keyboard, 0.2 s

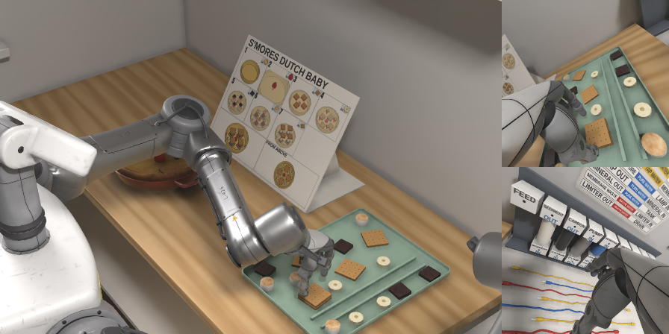R 437 926 850, 0 100 0, 97 0 24, 104, tips 9 -10 133, 25 112 135, 7 113 135, -11 113 131. L 116 1109 1192, 0 100 0, -56 0 -83, 36, tips 13 -15 134, 16 -87 135, 7 -47 80, -11 -43 71. Base. Camera 1163, -1 57 82, 100 1 0

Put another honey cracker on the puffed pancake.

L> f9
